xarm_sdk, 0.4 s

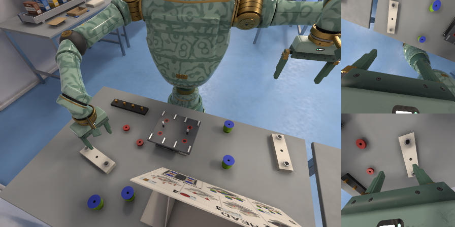R 574 -232 102, -1 0 -100, 92 -40 -1, 77. L 323 406 302, 0 0 -100, 0 -100 0, 110. Base. Camera 855 129 655, -63 -17 -76, -24 97 -3
right.set_servo_cartesian([573.7, -232.3, 101.8, -179.6, 0.1, 66.3])
right.set_gripper_position(593)
left.set_servo_cartesian([322.9, 405.8, 302.3, 180.0, 0.0, 0.1])
left.set_gripper_position(850)
base.move(0.0, 0.0, 0.0)

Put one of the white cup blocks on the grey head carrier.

right.set_servo_cartesian([605.3, -266.0, 65.9, -180.3, -0.1, 69.3])
left.set_servo_cartesian([323.0, 405.8, 302.1, 180.0, 0.0, 0.1])
base.move(0.0, 0.1, 0.0)
